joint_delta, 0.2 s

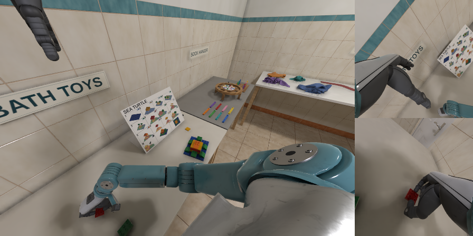R joints 39 0 -56 74 41 -59 -22, 429 100 25, 0 0 -100, 31 95 0, 15, tips 17 25 107, 18 67 108, 6 44 65. L joints 122 -5 -57 62 64 -114 59, 472 -32 598, 0 0 -100, -100 0 0, 96, tips 15 12 123, 21 -106 124, 4 -106 125. Torso joints 385. Base. Camera 110 -55 634, 61 -50 -62, -63 -77 0

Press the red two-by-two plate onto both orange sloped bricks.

R502499501501500498501485t500504498i500495498m500501497
